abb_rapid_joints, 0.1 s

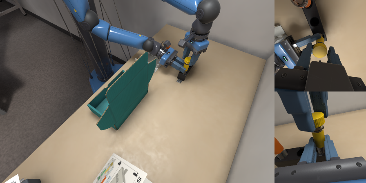R joints -29 8 67 -94 -29 -79, 633 -35 76, 98 -1 -21, -1 -100 0, 24. L joints -24 48 44 0 -93 84, 639 -36 138, 0 0 -100, 86 -51 -1, 42. Torso joints 735. Base. Camera 731 -566 617, -33 43 -84, 82 58 -3
T_ROB_R: MoveAbsJ [-28.7,7.7,66.6,-93.9,-28.7,-78.9], vmax, fine, tool0;
T_ROB_R: g_MoveTo 23.8;
T_ROB_L: MoveAbsJ [-24.3,48.2,44.4,-0.1,-92.8,83.7], vmax, fine, tool0;
T_ROB_L: g_MoveTo 41.6;
Set_torso [734.9];
Set_base [0.0,0.0,0.0];

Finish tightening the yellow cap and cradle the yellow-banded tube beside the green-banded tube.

T_ROB_R: g_MoveTo 9.7;
T_ROB_L: MoveAbsJ [-24.2,47.7,45.2,-0.1,-92.8,89.2], vmax, fine, tool0;
T_ROB_L: g_MoveTo 23.6;
Set_base [0.0,0.2,0.0];
